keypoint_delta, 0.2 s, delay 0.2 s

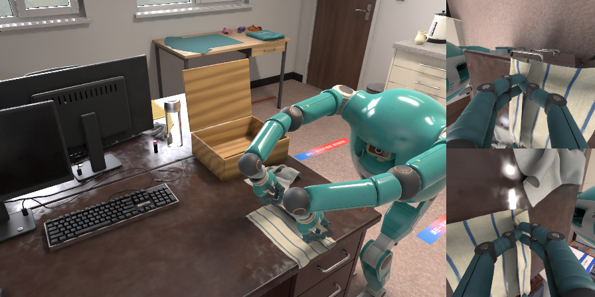R 194 765 946, 46 83 32, 69 -56 47, 0, tips 0 -6 146, 12 5 147, -12 4 147. L 305 767 775, 46 83 32, -69 56 -46, 0, tips 0 6 145, 12 -3 146, -12 -4 146. Base. Camera 810, 0 51 86, 100 -1 0

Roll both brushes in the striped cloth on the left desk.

R496511497504496506504495505t500517491i500487494m500487494 L494509496505496502505495502t500484492i500511494m500513494
